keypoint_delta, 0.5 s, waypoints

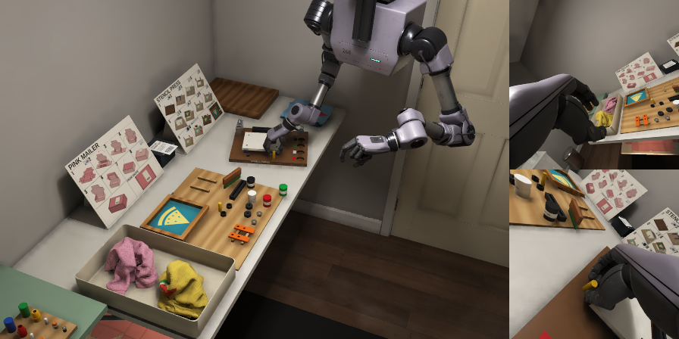R 105 1399 2066, -4 100 0, -99 -4 -16, 21, tips 15 29 124, 22 65 125, 5 65 125, -11 41 62, -27 38 57. L 329 1038 1485, -54 84 -1, 84 54 2, 40, tips 15 -19 124, 23 -74 126, 5 -74 125, -11 -40 66, -27 -38 59. Base. Camera 1450, 1 59 81, 100 -1 0

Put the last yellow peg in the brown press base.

R499479499505501501496501499t500499500i500501500m500501500r500499504l500500502 L500500500496498500504502500t500499500i500501500m500500500r500500500l500500500 B500500500
